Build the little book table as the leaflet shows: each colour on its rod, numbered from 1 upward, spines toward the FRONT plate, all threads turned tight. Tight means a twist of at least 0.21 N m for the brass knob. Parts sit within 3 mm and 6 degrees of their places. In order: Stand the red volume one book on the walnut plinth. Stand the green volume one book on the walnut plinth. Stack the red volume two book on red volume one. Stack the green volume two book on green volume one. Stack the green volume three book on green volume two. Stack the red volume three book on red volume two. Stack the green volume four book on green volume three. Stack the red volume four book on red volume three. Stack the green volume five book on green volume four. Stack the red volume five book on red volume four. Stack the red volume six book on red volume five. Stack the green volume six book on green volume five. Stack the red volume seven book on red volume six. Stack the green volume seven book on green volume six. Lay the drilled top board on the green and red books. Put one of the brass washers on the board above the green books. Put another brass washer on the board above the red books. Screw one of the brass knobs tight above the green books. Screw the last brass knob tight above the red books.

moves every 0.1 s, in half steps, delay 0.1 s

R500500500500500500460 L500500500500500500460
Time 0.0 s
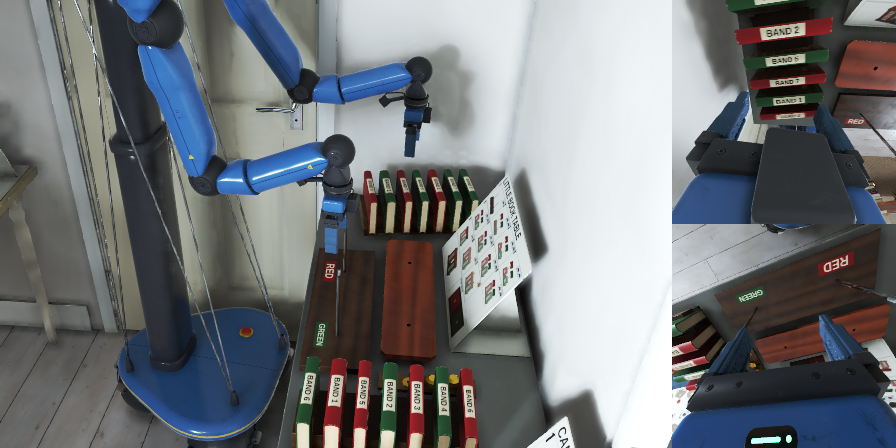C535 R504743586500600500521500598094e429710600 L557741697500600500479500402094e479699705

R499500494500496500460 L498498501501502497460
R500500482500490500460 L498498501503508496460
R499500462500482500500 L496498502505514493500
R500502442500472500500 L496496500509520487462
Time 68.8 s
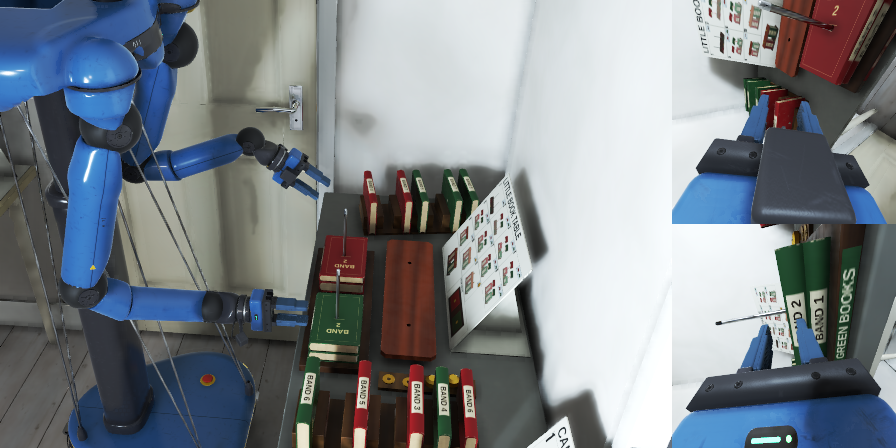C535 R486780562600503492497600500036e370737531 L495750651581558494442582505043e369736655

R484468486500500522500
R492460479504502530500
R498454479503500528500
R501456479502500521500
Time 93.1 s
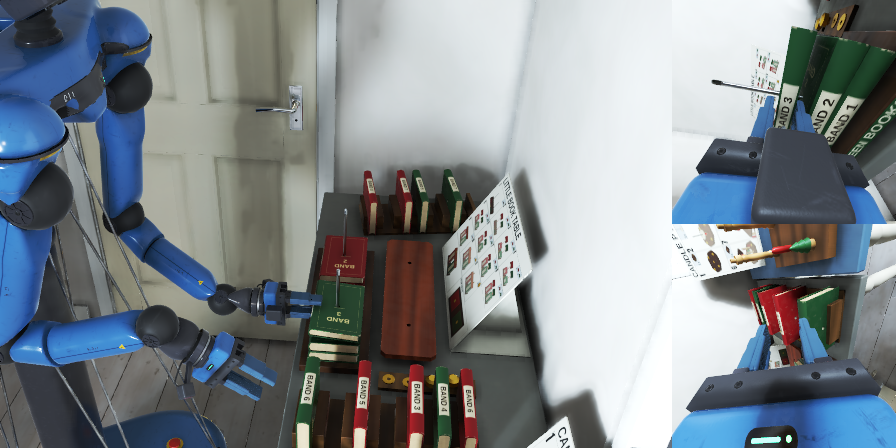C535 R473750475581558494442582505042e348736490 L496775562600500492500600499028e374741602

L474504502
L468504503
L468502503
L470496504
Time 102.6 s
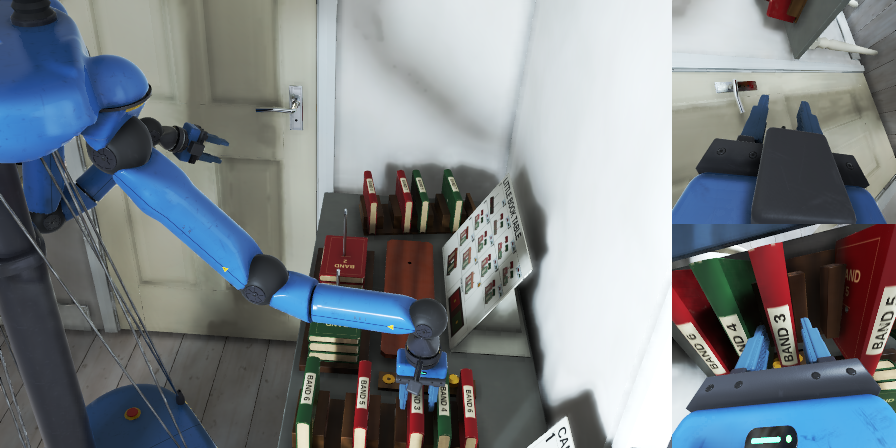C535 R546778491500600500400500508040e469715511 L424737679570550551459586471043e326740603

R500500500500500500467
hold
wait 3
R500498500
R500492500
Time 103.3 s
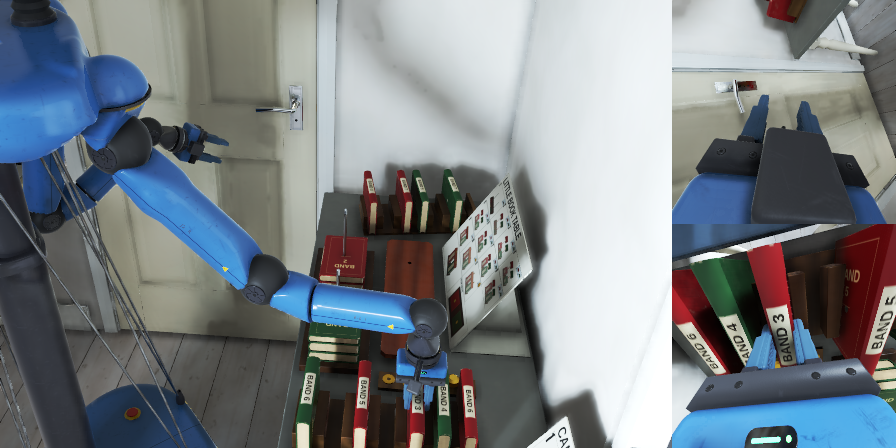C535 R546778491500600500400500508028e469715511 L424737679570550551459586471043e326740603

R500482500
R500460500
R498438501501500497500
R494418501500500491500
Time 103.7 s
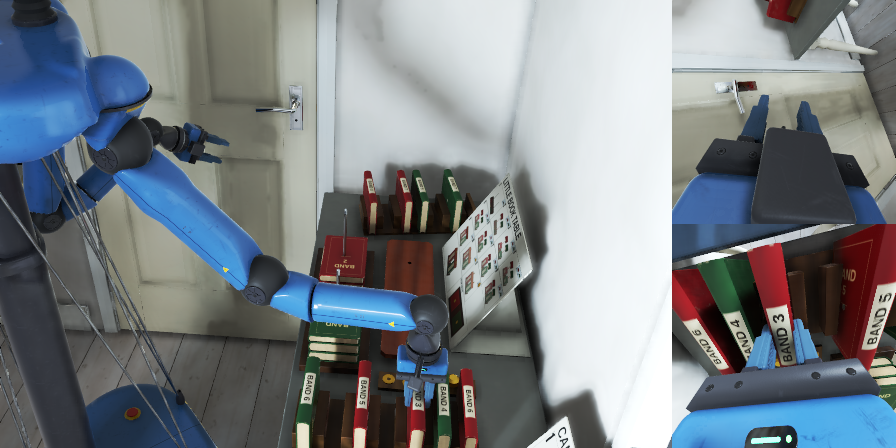C535 R546772491500600500400500508028e468715511 L424737679570550551459586471043e327740603

R489408501498500483500
R485410505498500474500
R481420512498500470500
R478440531496500466500
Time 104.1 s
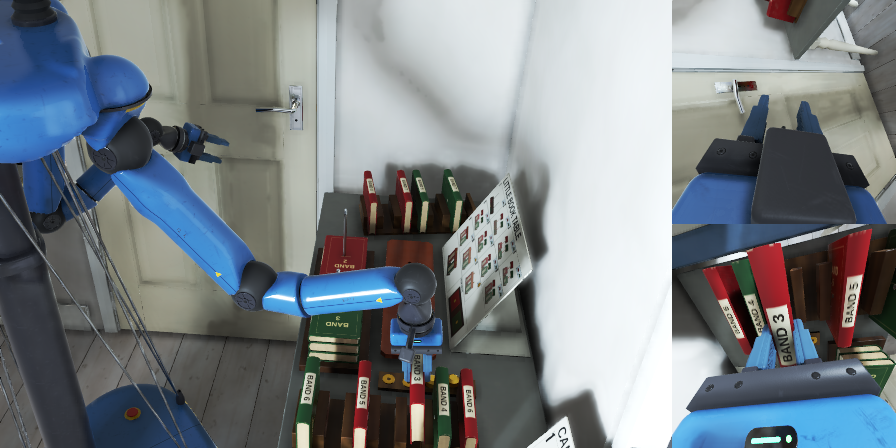C535 R543751492519598499402519508028e460723513 L424737679570550551459586471043e327740603

R474460555496500466500
R472480579498500465500
R475490593498500465500
R473494598498500465500
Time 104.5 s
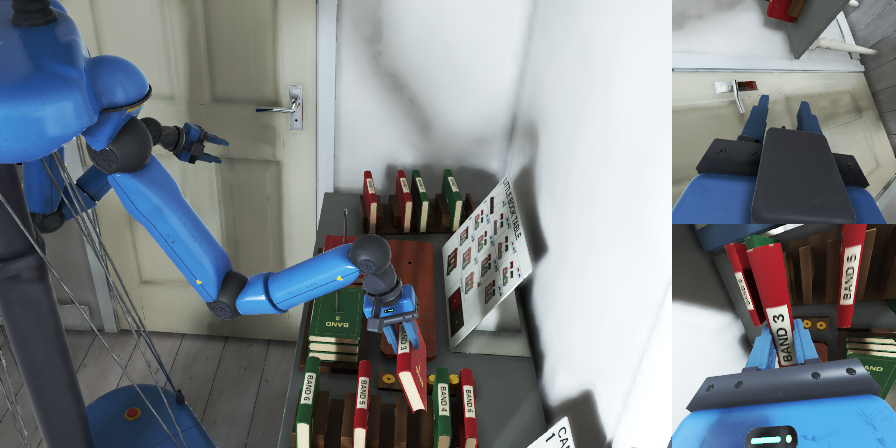C535 R538746505542591497409542508028e443734522 L424737679570550551459586471043e326740603

R471494599498500465500
R470494597498498465500
R471494599497498463500
R471494599497500463500
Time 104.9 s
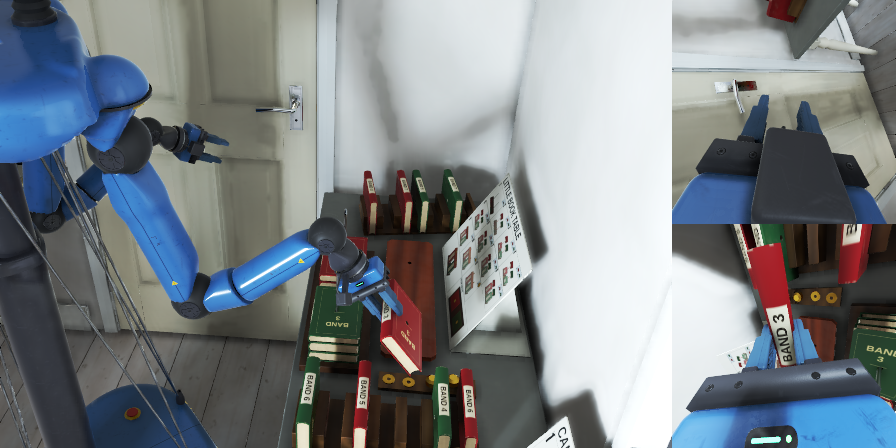C535 R532745528565576495424565506028e422741529 L424737679570550551459586471043e327740603

R470492600498498465500
R469490598498498465500
R469492598500498464500
R469492598499498462500
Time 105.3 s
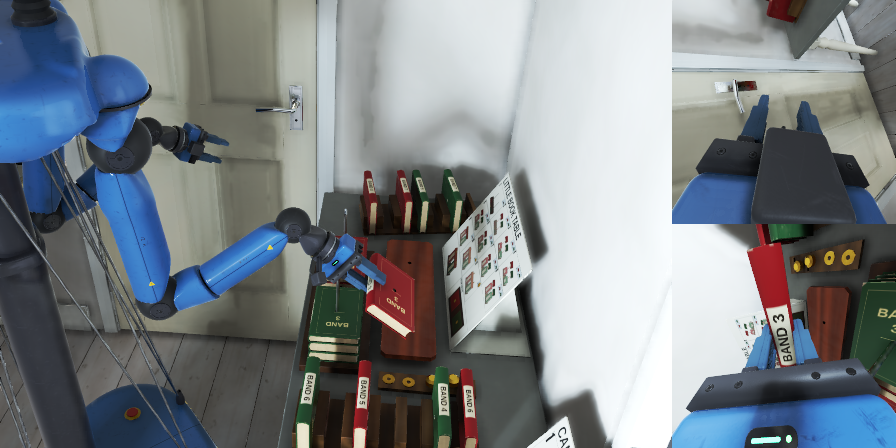C535 R525744553585553493447585504028e406743529 L424737679570550551459586471043e326740603

R469492598497498463500
R470492600498498465500
R469492598498500465500
R467490599498500465500
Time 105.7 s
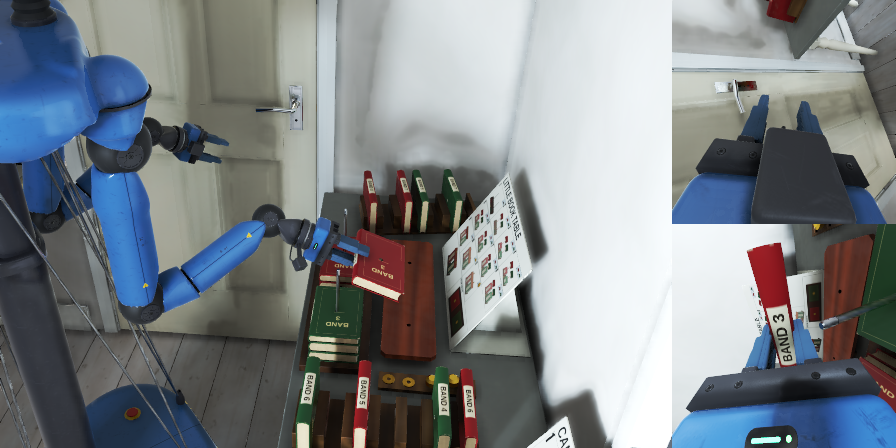C535 R518742575596528492472596503028e404743527 L424737679570550551459586471043e326740603

R467488599496498466500
R467488599498498470500
R466492597498498474500
R466494597497498481500
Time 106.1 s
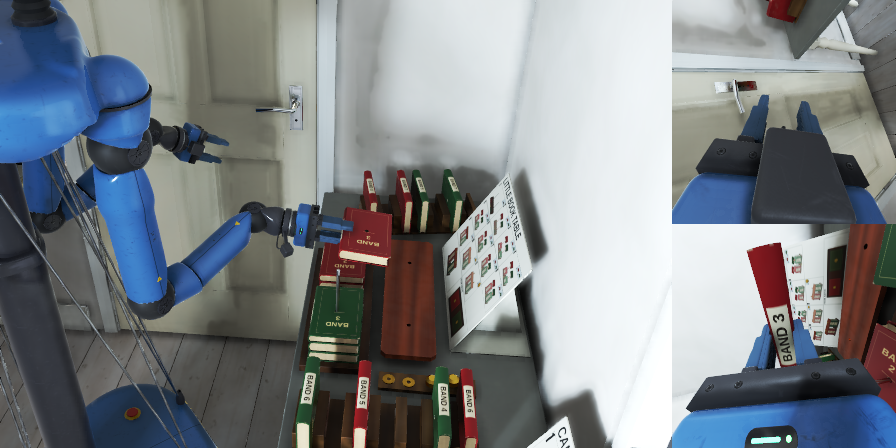C535 R510741597600505493495600501028e409742534 L424737679570550551459586471043e326740603

R466494597499500489500
R467496595
R470498587
R478496563
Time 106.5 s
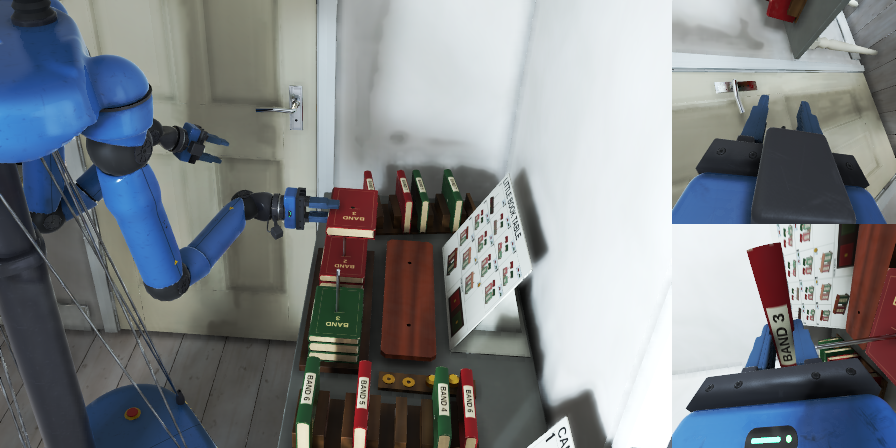C535 R504741616600501492499600500028e414740549 L424737679570550551459586471043e326740603

R486496538
R493498517
hold
R500496500
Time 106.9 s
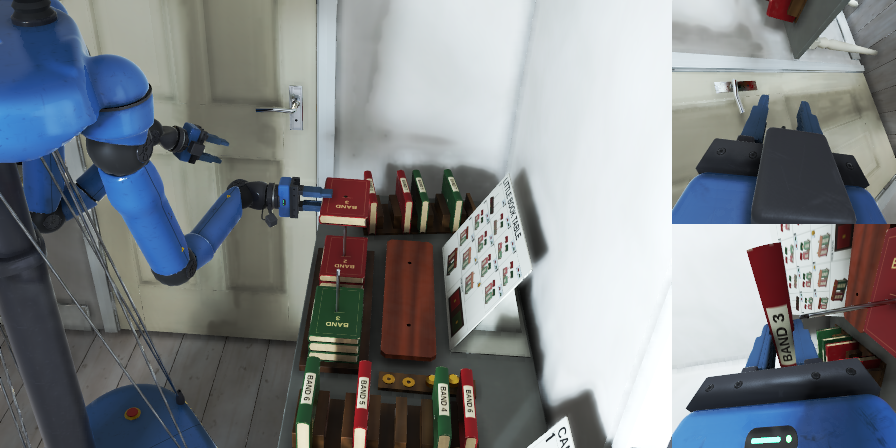C535 R501740624600501493499600500028e414739553 L424737679570550551459586471043e326740603

hold
R500496500500500496500
hold
R499500498
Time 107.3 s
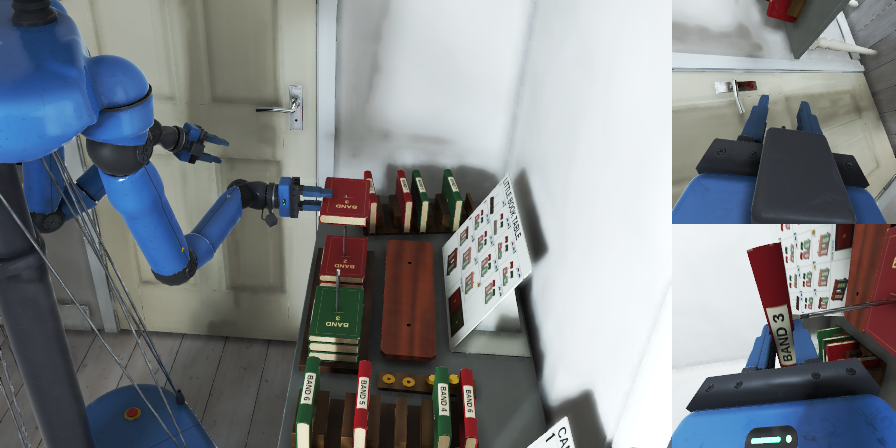C535 R501740624600500493500600500028e414739553 L424737679570550551459586471043e326740603

R499504498
R500508500500500496500
R500508500
R500508500
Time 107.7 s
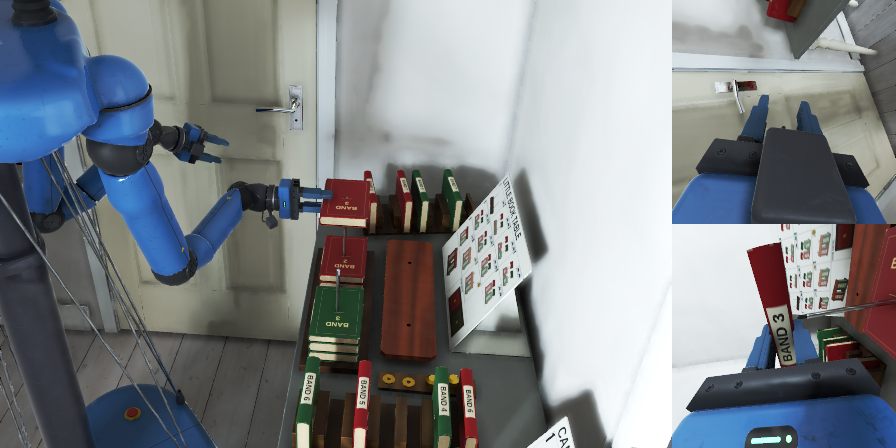C535 R501742624600499493501600500028e414739553 L424737679570550551459586471043e326740603

R500510500
R500512500
R497514499
R497512499
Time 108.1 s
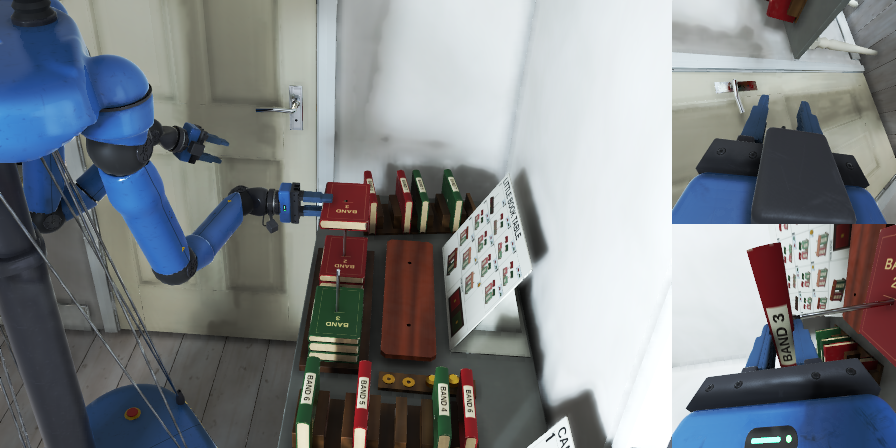C535 R501745624600499493501600500028e415739554 L424737679570550551459586471043e326740603

hold
R500498500
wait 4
R496496497
hold
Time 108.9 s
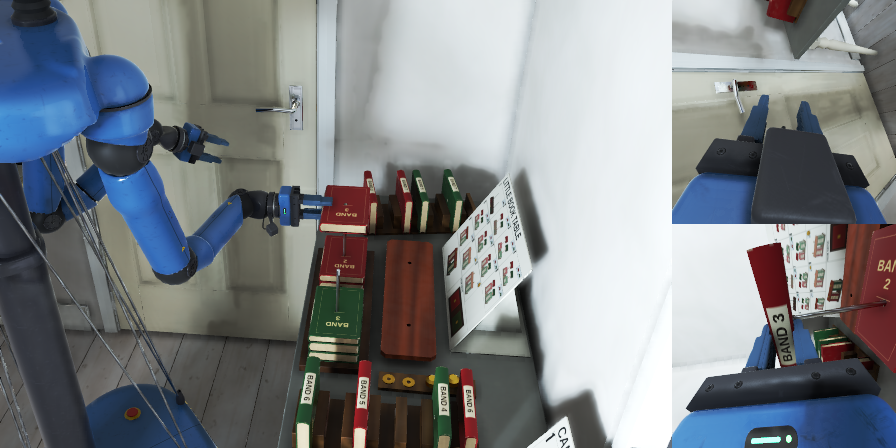C535 R501746624600499493501600500028e415739554 L424737679570550551459586471043e326740603

hold
R496516497
R498542496
R499570498
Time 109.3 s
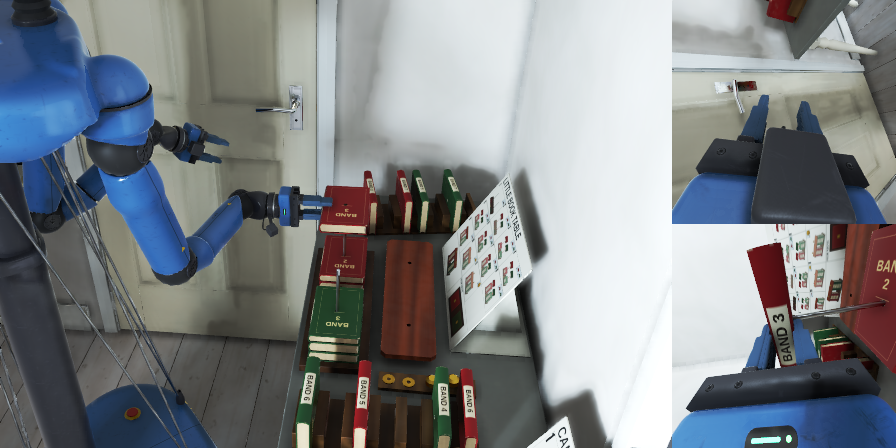C535 R501749624600498493502600500028e415738554 L424737679570550551459586471043e327740603

R499586498
R499588498
R499580498
R499558498
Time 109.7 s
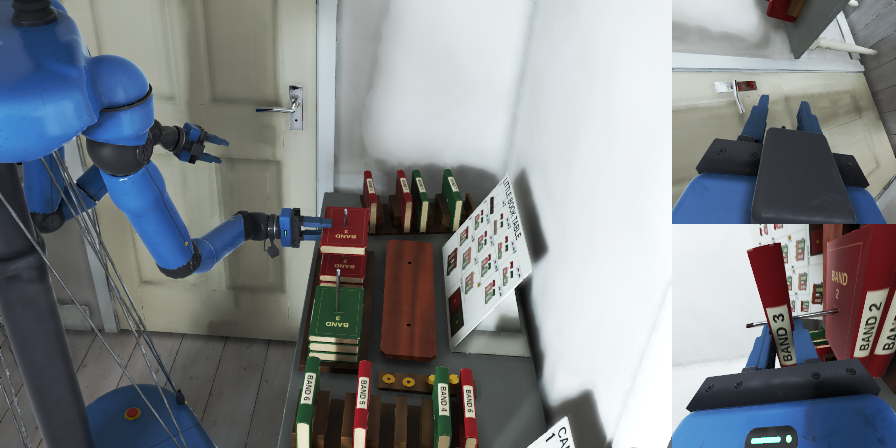C535 R501768624600498493502600500028e417736561 L424737679570550551459586471043e326740603

R499534498499500503510
R499514498501500502506
hold
hold
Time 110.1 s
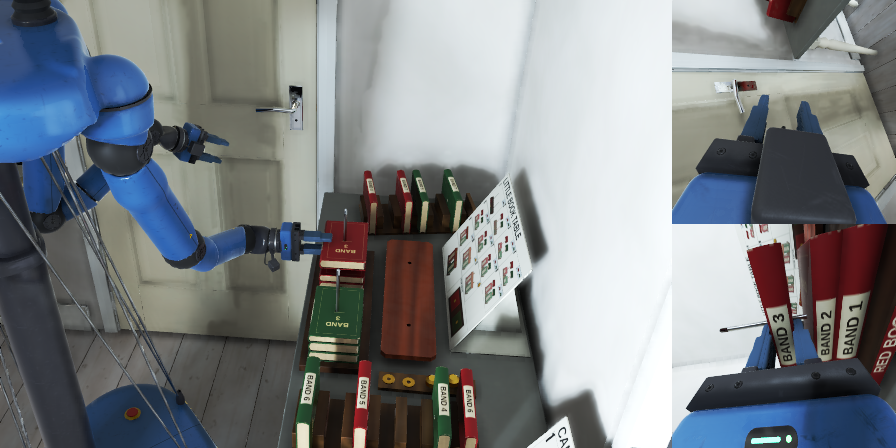C535 R501775624600500493500600501035e418735563 L424737679570550551459586471043e326740603

hold
R497496499
R493498499
R482500500
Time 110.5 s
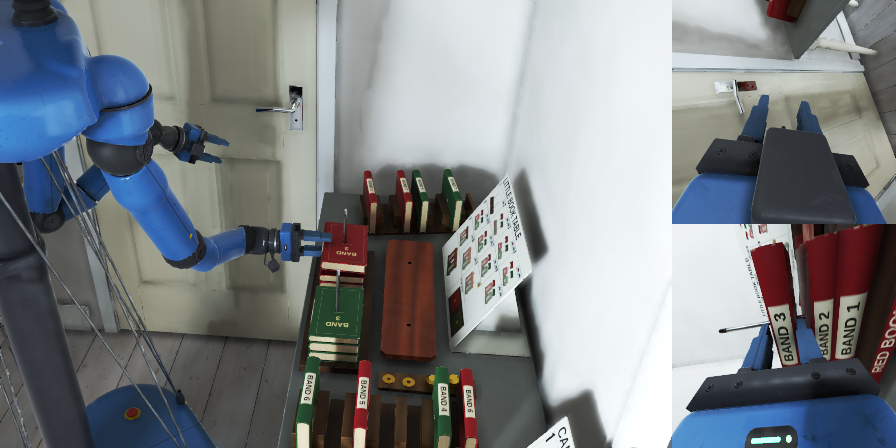C535 R501775624600500493501600500034e418735563 L424737679570550551459586471043e327740603

R472502503499500498500
R468502503
R467500501
R471496501
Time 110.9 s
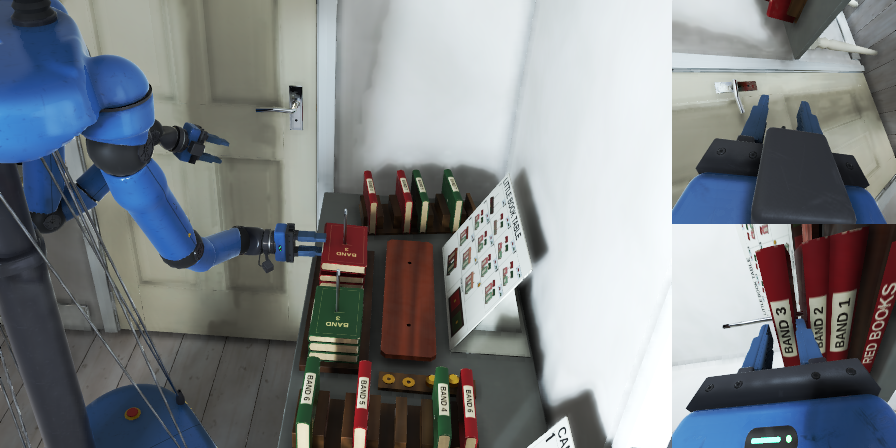C535 R496776624600499493501600500034e416735563 L424737679570550551459586471043e327740603

R479490497501500502510
R486478489500500504500
R497462481500500509500
R518446469502500513500
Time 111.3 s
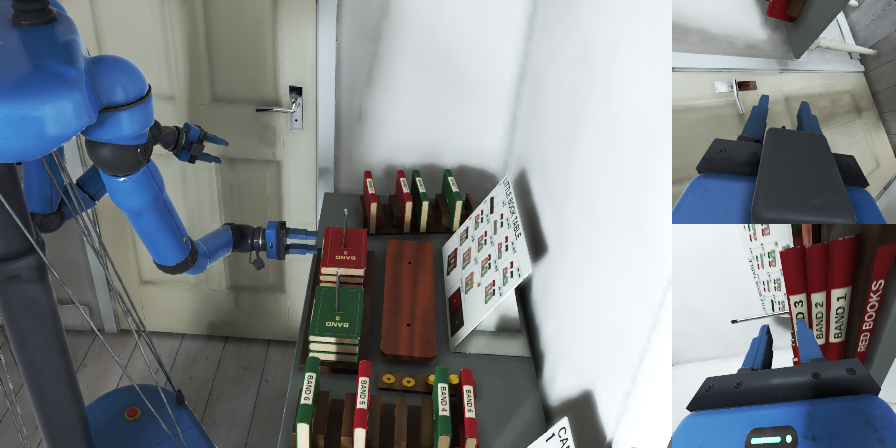C535 R491771622600503493497600500044e413738555 L424737679570550551459586471043e326740603

R538436456502502517500
R548432449501502520500
R549430446501500520500
R551432445501500520500
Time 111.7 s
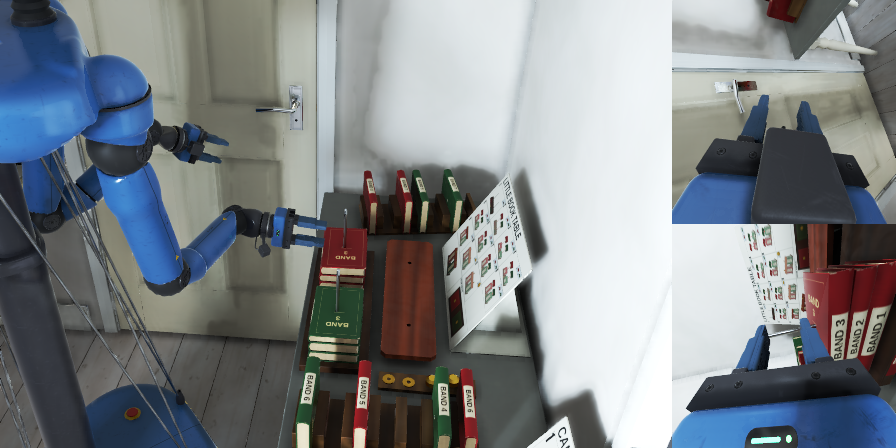C535 R500758613598516493484599501044e411741543 L424737679570550551459587471043e326740603

R552434443502500521500
R551438441502500521500
R552440438502500521500
R550444435501502524500
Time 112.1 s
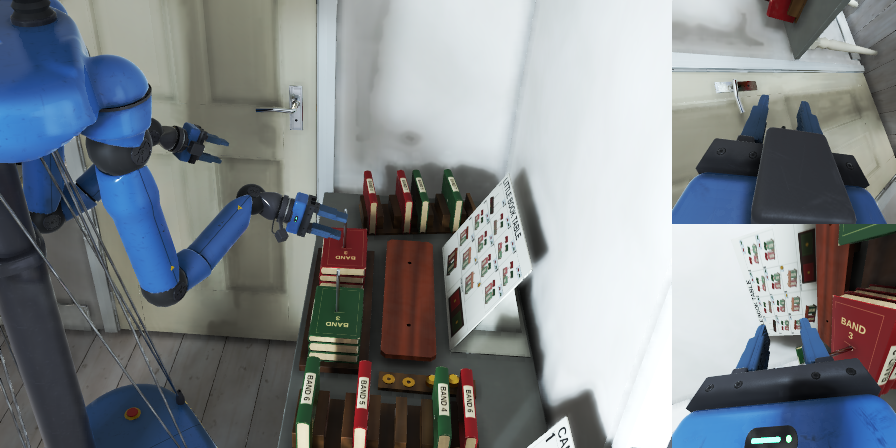C535 R511744600594532493468595503044e413742539 L424737679570550551459587471043e326740603

R551446432501502524500
R550452430502500526500
R551456428502500526500
R549460424502500526500
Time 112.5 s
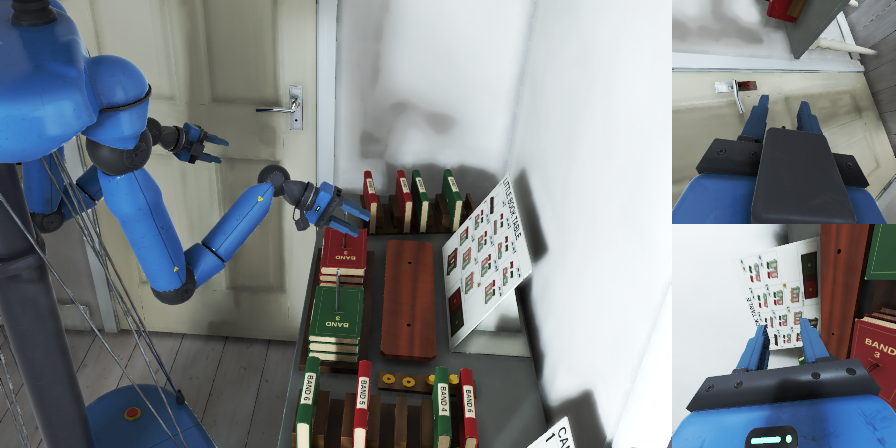C535 R522732585586550494450586504044e421740541 L424737679570550551459586471043e326740603

R549466420503502528500
R548472418501502529500
R547476416501500529500
R546484412502500530500
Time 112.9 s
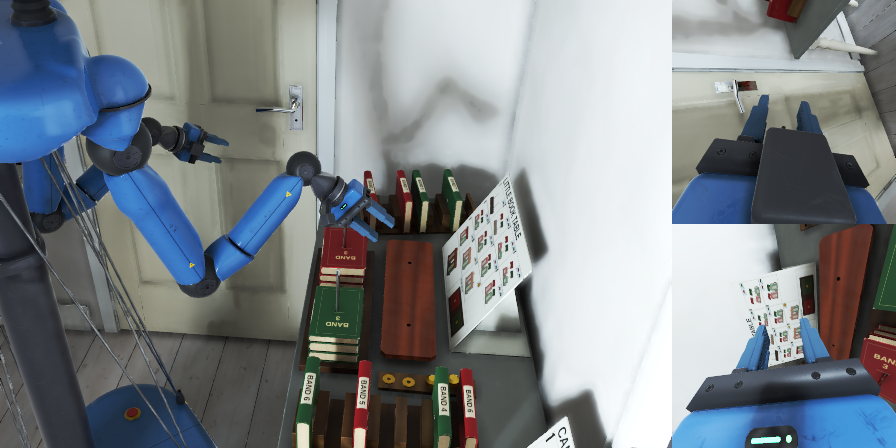C535 R533725567573568495433574505044e437736542 L424737679570550551459586471043e326740603

R542490410502502530500
R541496408503502528500
R539502407503500528500
R536510406502500530500
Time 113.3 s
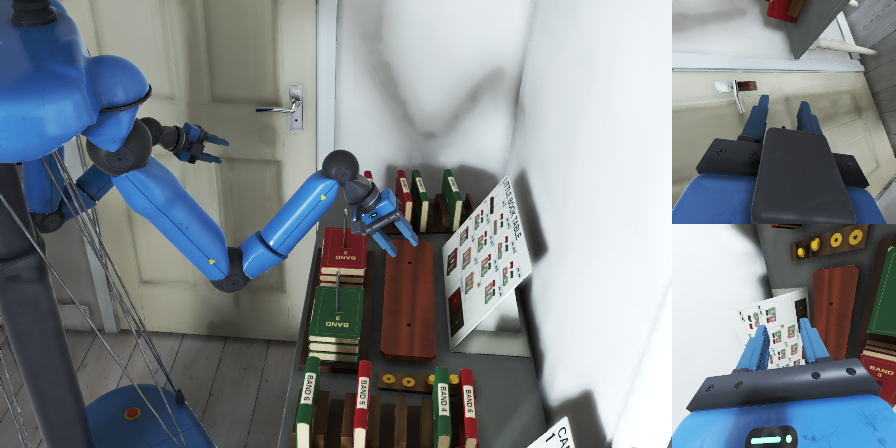C535 R544724544554584497416554507044e454728536 L424737679570550551459586471043e326740603

R534516407502502530500
R531522406501500529500
R530528407502500526500
R528532408502502526500
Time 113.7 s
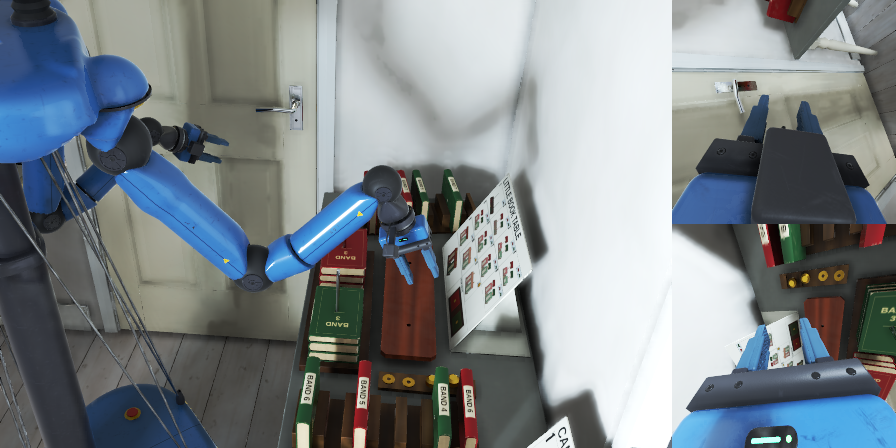C535 R550728525536593498407536507044e466720526 L424737679570550551459586471043e326740603

R526536409502500526500
R522542411502500526500
R521546411501500524500
R519546417500500522500
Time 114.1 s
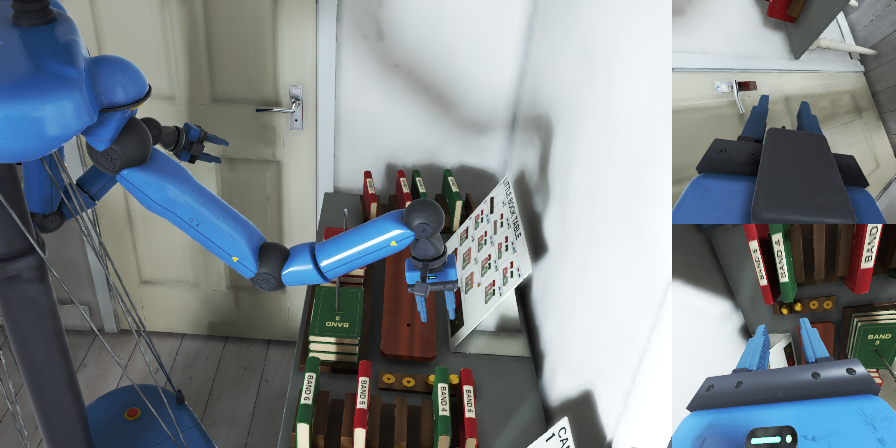C535 R556737505516599500402516508044e475709516 L424737679570550551459586471043e326740603

R516544425501500520500
R511534445500500513500
R505522466497502508500
R504510485
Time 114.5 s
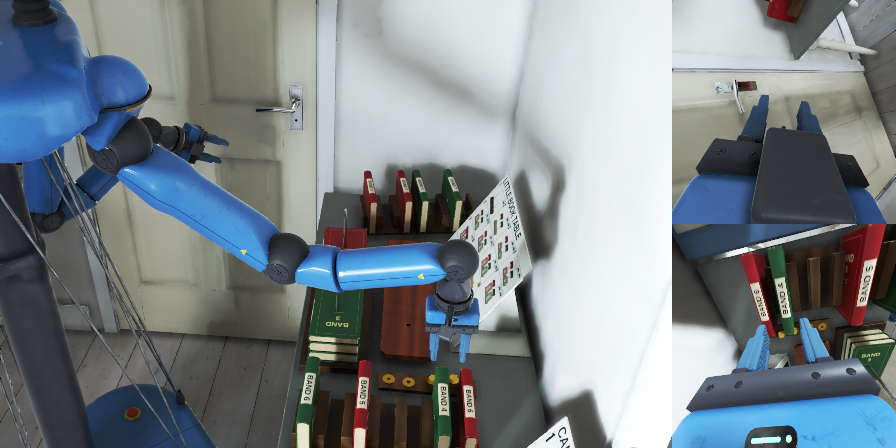C535 R559746490502600501400502508044e481698509 L424737679570550551459586472043e326740603

R503500496500500500500
hold
R500500500
hold
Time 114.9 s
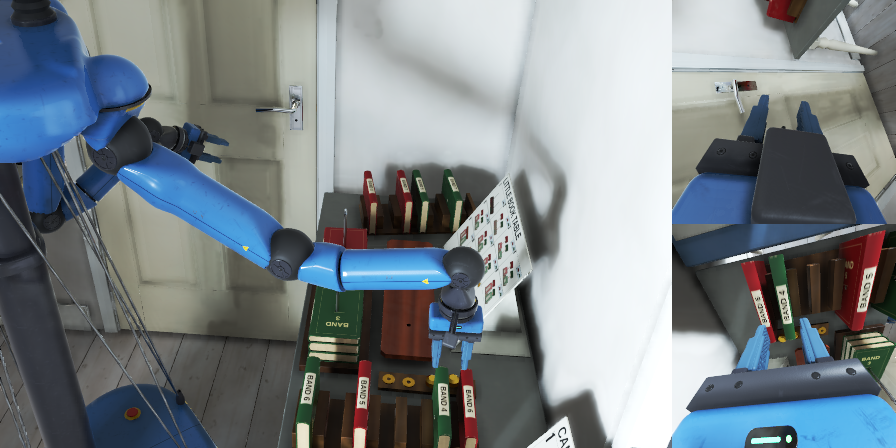C535 R559747489501600501400501508044e481697509 L424737679570550551459586471043e326740603

hold
hold
R501502502
hold
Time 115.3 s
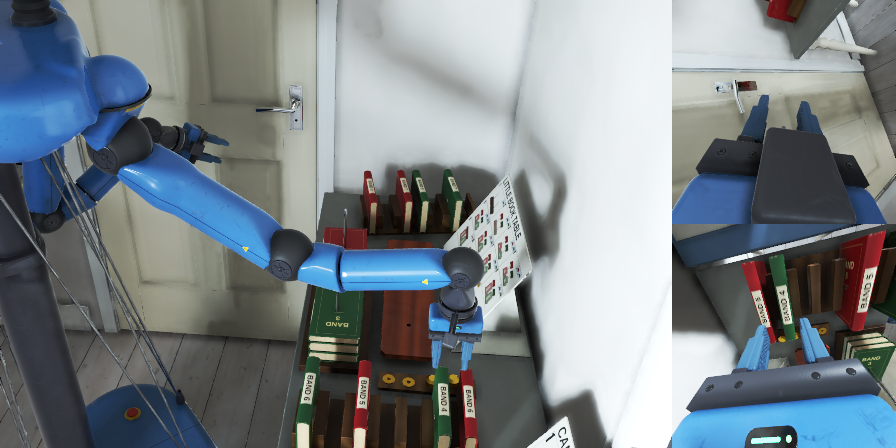C535 R559747489501600501400501508044e481697509 L424737679570550551459586471043e326740603

hold
hold
R500502500 L500504500
R500516500e500516500 L500518500e500518500
R500534500e500534500 L500534500e500536500
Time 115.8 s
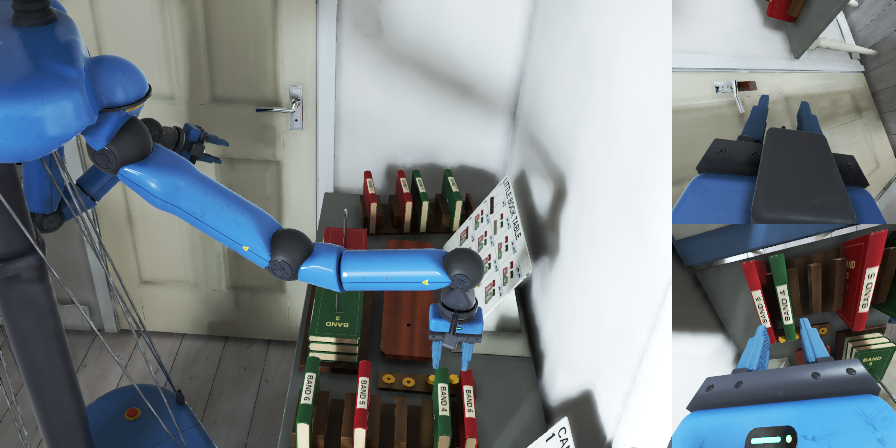C535 R559749489501600500400501508044e481699509 L424739679570550551459587471043e326742602

R500546500e500544500 L500544500e499542498
R500548500e500542500 L500548500e496540497
R500544500e500542500 L500546500e496540497
R500536500e500540500 L500536500e501542502
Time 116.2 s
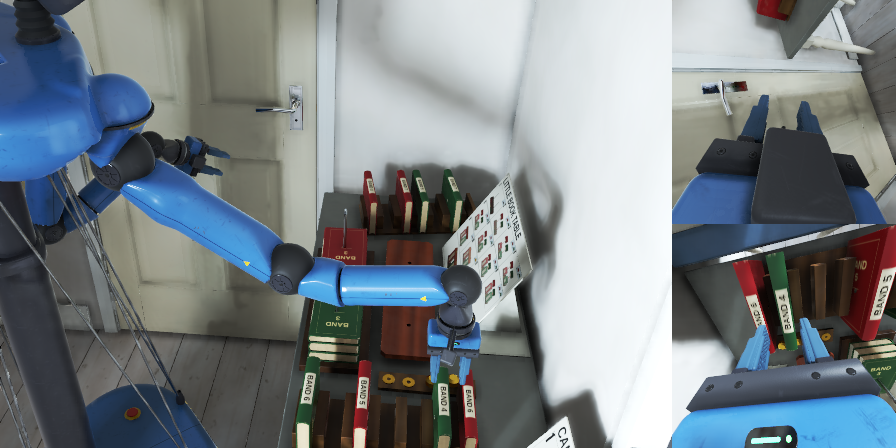C535 R559761489501600501400501508044e481708509 L424751679570550551459586471043e326751602

R500522500e500536500 L498522501e504538504
R500508500
L500500500
hold
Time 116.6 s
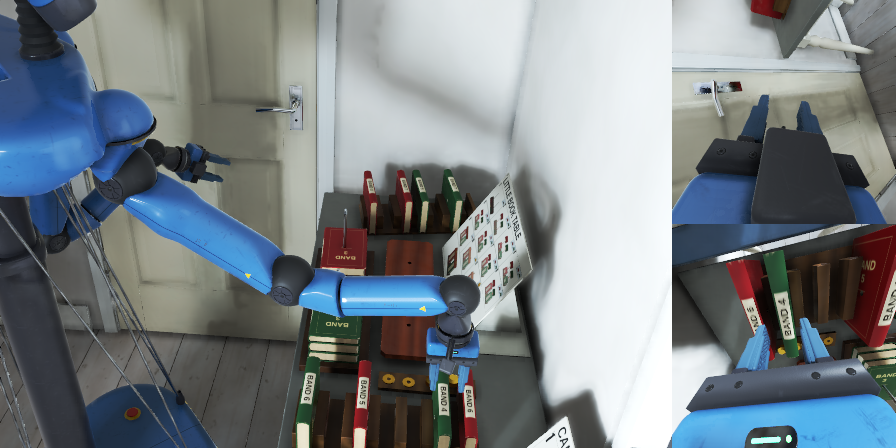C535 R559762489501600500400501508044e482712509 L424752679570550551459587471043e327756603

hold
hold
R497516499498500501500
R496536500
R496552502
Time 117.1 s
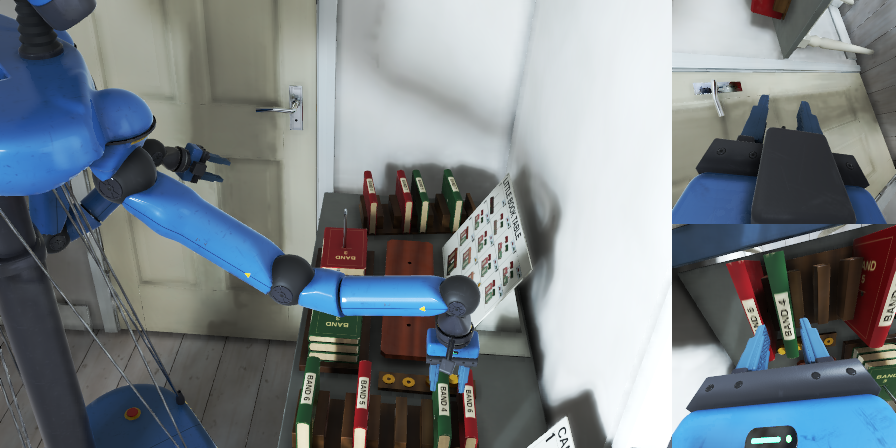C535 R559765489501600500400501508044e481713509 L424753679570550551459586471043e327756603

R498558501501500502500
R499548498
R499532498
R500518500
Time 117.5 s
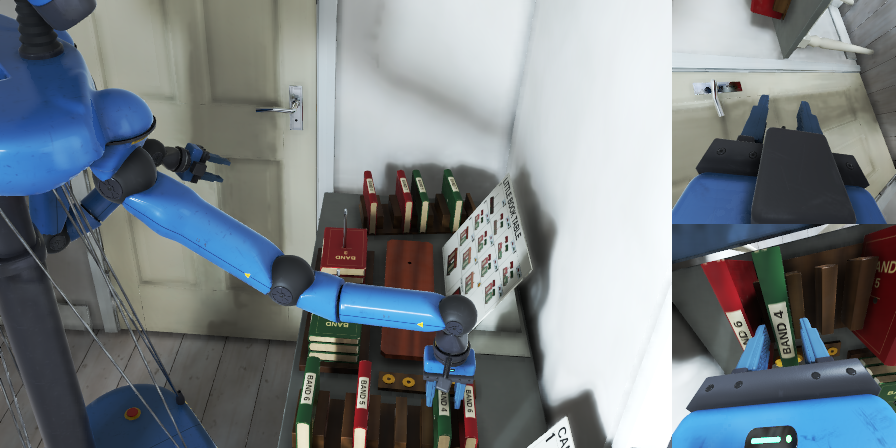C535 R559776489500600500400500508044e481713509 L424753679570550551459586471043e327756603

hold
R500500500
R500500500500500500460
R500500500500500500460
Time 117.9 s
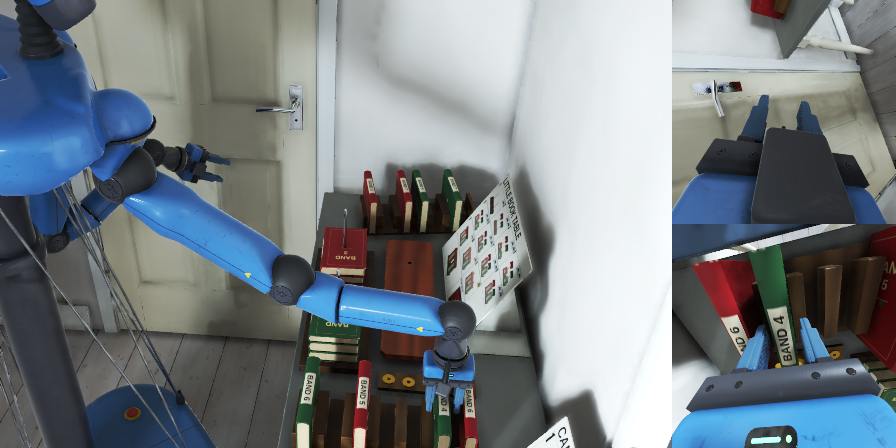C535 R559778489500600500400500508044e482713509 L424753679570550551459586471043e327756603

R500498500500500500460
hold
R500500500500500500462
hold
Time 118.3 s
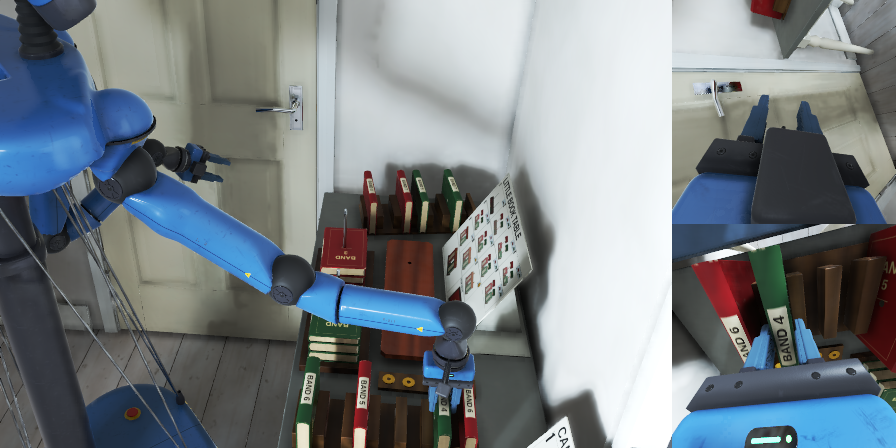C535 R559778489500600500400500508026e482712509 L424753679570550551459586471043e327756603

hold
hold
R500498500
R500492500
R498480501
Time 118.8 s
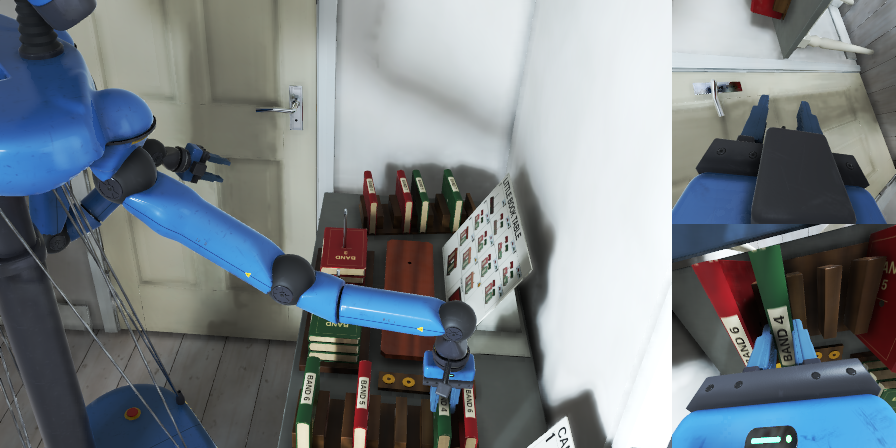C535 R559778489500600500400500508026e482713509 L424753679570550551459586471043e327756603

R498456501499500498500
R498436501498500496500
R496416500499500489500
R489406501500500482500
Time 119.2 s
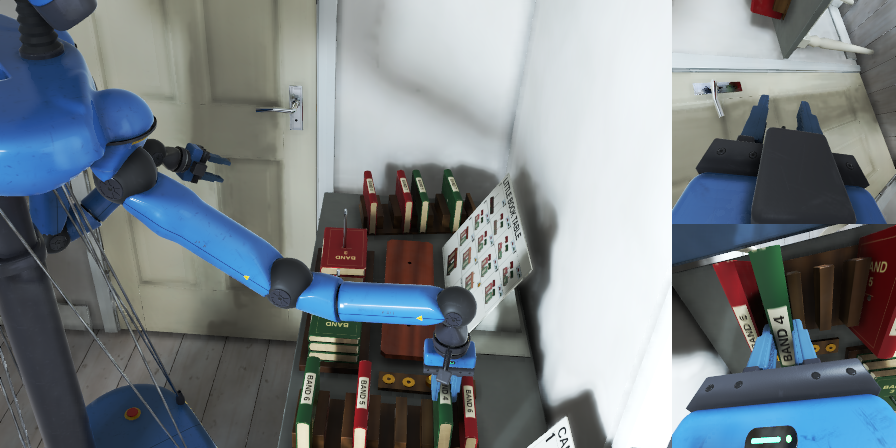C535 R558762489506600499401506508026e479716509 L424753679570550551459586471043e327756603

R484408504498500474500
R476416510497500468500
R465430529497500463500
R456444546497500463500
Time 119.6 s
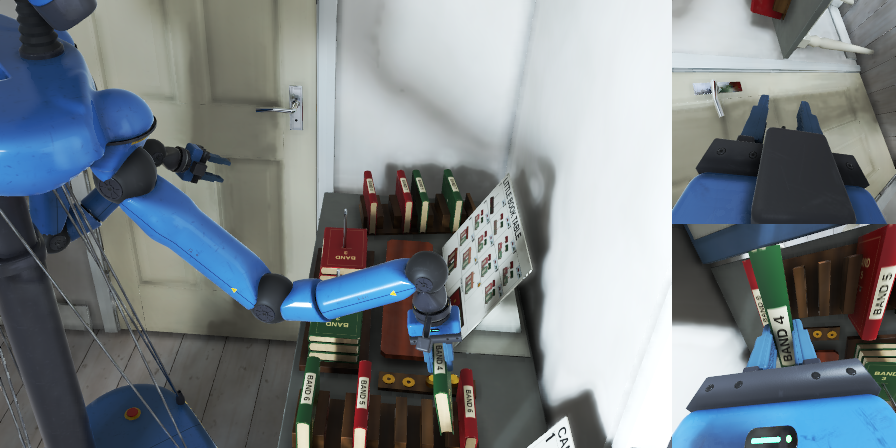C535 R553747492527596498404527508026e469729512 L424753679570550551459586471043e327756603

R449456559497500463500
R446466567497500463500
R446472572497498463500
R444474572497498463500
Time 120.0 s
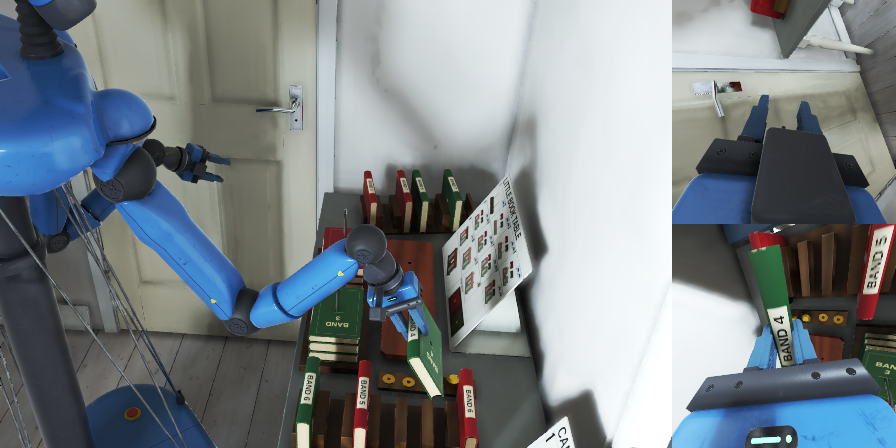C535 R541739507553585495416553507026e453744520 L424753679570550551459586471043e327756603

R444478571498500461500
R444484571498500461500
R442488572497500463500
R442490572497498463500
